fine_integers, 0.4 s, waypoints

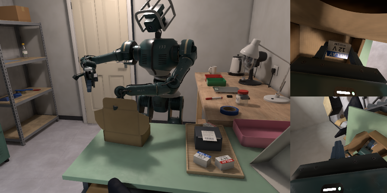R 580 -200 1122, 75 48 -46, -39 -25 -89, 0. L 554 -60 898, 27 2 -96, 6 -100 0, 61. Base. Camera 1376 444 1393, -88 -36 -31, -37 93 -3
57977,-19977,112219,-18468,10137,-6147,0,55354,-6008,89793,-31040,-866,-4232,6126,0,0,0

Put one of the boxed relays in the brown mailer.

57965,-19960,112226,-18460,10131,-6135,0,55418,-6016,86763,-31043,-872,-4347,7475,-3,1,1
